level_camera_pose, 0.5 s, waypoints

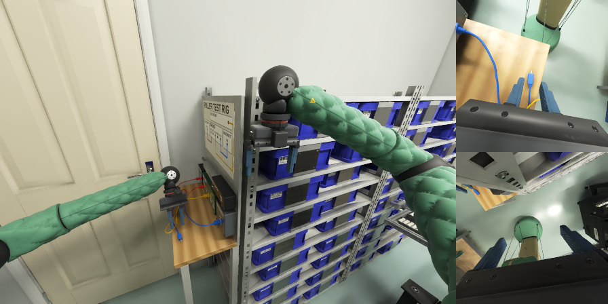R 114 188 377, 0 100 0, 99 0 16, 110. L -217 514 507, 21 87 -45, -91 0 -42, 32. Camera 1456, 0 34 94, 100 0 0
R529547344500600500599500516110 L446628377521587455409500458032

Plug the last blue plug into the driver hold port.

L447640374526587459416500446032
